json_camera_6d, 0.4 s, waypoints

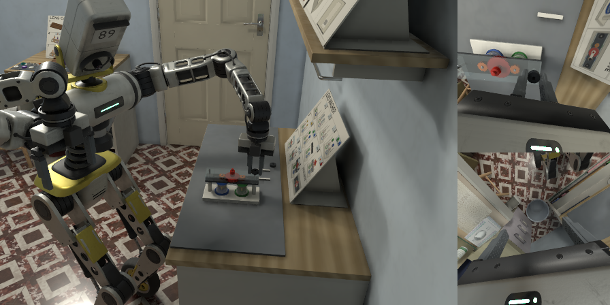R -352 40 841, -2 87 50, 49 -42 76, 110. L 87 58 1234, -2 87 49, 98 12 -18, 24. Base. Camera 1539, 2 -87 -50
{"right": {"position": [-0.352, 0.040, 0.841], "rotation": [-0.873, -0.257, 0.414, 0.487, -0.425, 0.763], "gripper": 0.110}, "left": {"position": [0.087, 0.058, 1.234], "rotation": [0.214, -0.479, 0.851, 0.977, 0.123, -0.176], "gripper": 0.024}, "base": [0.000, 0.000, 0.000]}

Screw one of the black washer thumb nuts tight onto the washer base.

{"right": {"position": [-0.352, 0.040, 0.841], "rotation": [-0.873, -0.257, 0.414, 0.487, -0.425, 0.763], "gripper": 0.110}, "left": {"position": [0.086, 0.058, 1.234], "rotation": [0.725, -0.327, 0.607, 0.689, 0.371, -0.623], "gripper": 0.000}, "base": [0.000, 0.000, -0.001]}
